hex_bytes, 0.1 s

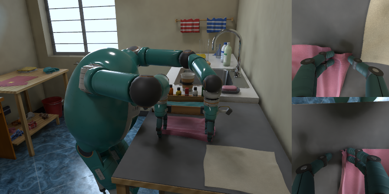R 51 507 917, 1 100 5, 24 -5 97, 38, tips 0 -30 145, 12 25 147, -12 25 147. L 255 506 870, 2 100 4, -24 4 -97, 33, tips 0 27 145, 12 -23 147, -12 -22 146. Base. Camera 524, -1 35 94, 100 4 0

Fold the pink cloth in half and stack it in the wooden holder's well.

8027EE80A800800800A0880080080080080080080080080080080F7FE800800800AF0800800800800800800800800800800800800
